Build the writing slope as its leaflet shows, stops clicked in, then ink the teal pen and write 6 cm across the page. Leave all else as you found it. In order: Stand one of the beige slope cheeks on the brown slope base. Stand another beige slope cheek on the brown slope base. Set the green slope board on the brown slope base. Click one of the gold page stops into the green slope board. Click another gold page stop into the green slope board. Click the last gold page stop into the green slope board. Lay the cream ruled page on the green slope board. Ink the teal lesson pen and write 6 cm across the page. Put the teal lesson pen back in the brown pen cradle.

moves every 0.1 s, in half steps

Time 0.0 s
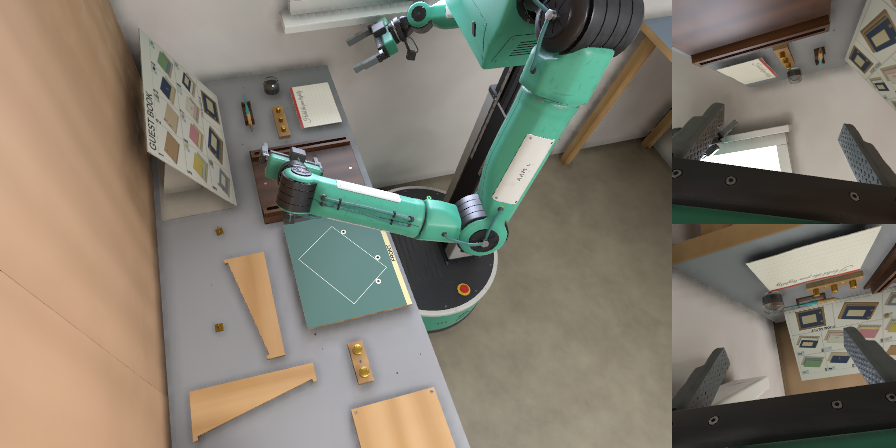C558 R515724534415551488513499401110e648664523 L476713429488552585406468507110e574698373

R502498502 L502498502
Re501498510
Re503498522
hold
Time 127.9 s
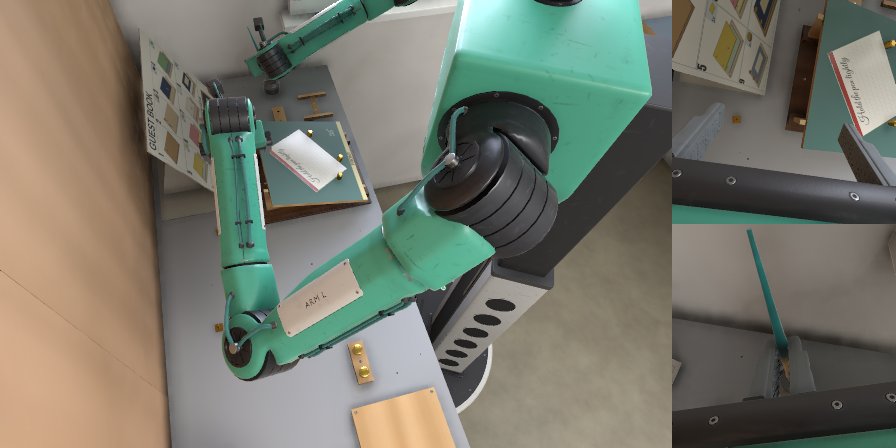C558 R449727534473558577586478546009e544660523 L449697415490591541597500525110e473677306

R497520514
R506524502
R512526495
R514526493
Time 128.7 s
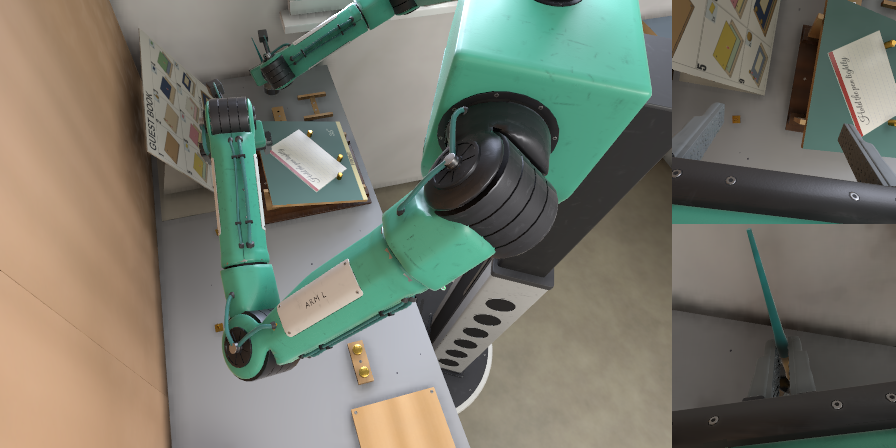C558 R451737536473558577586478546009e545664520 L449698415490591541597500525110e473677306

R498484498
R492468503
R488458503e491482511
R488456501e491480511
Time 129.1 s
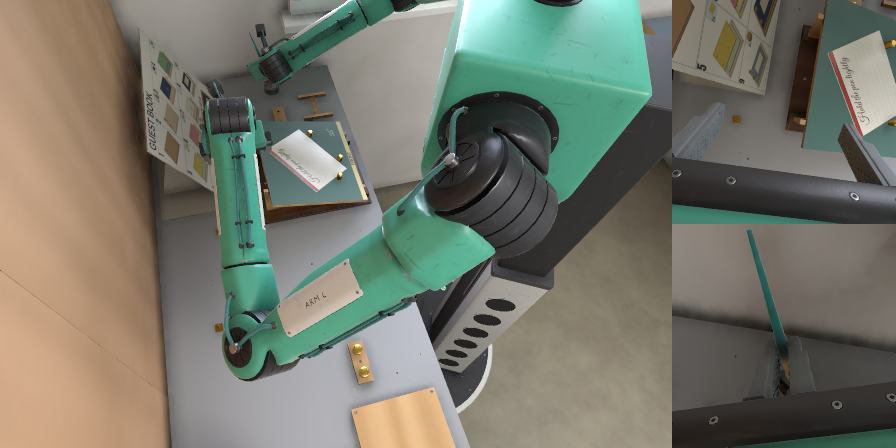C558 R449732536473558577586479546009e544661522 L449698415490591541597500525110e473677306

R497458490
R506458476500500500500
R521458453500500498500
R532458434500498498500
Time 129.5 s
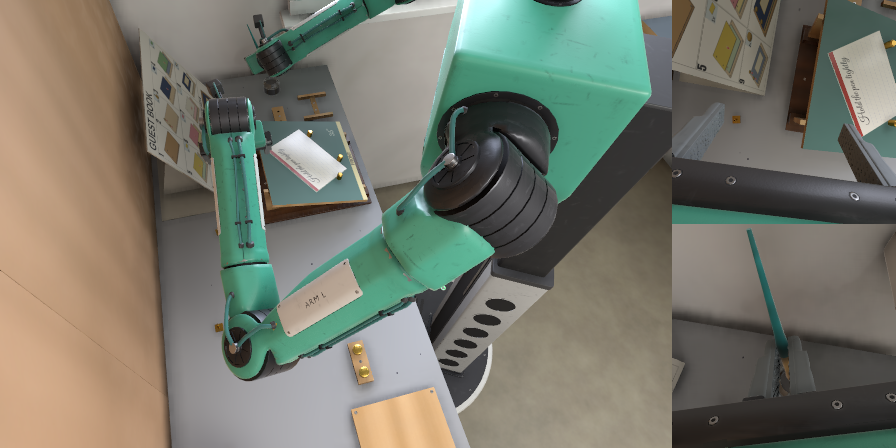C558 R450723531473559576586478547009e545659524 L449698415490591541597500525110e473677306

R537458423498490496500
R535462424498482494500e517486515
R528472436498474494500
R521480449496466494500
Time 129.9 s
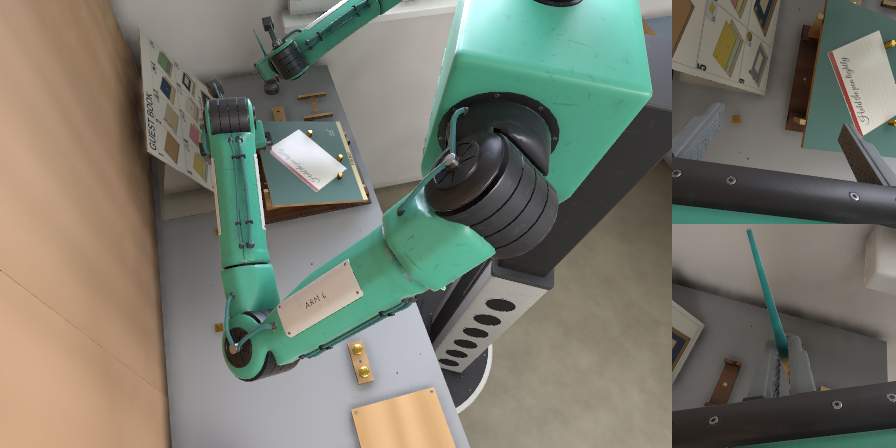C558 R457716516466561572578476557009e550656527 L449697414490591541597500525110e473677306

R517486459496462494500
R516490461496458494500
R515490459496454494500
R515490457495448492500
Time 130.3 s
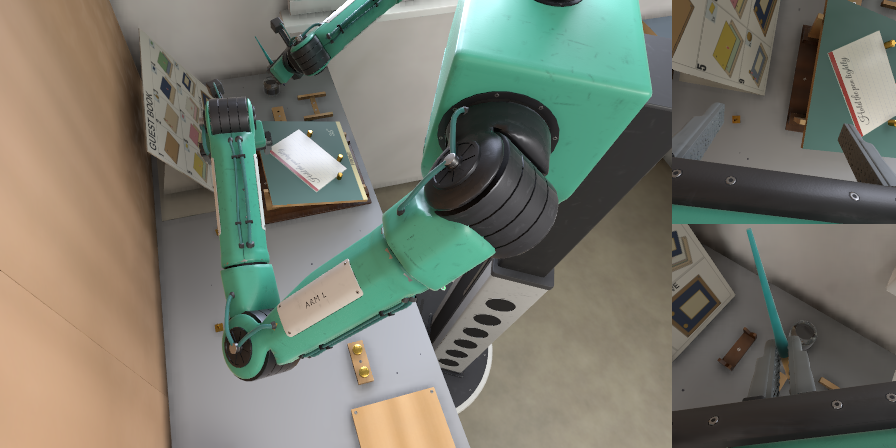C558 R460714507449565556556475579009e558650532 L449698415490591541597500525110e473677306

R517490457495446492500e536454528
R517490455495444492500e532450526
R519492455495444492500
R519492455497444490500
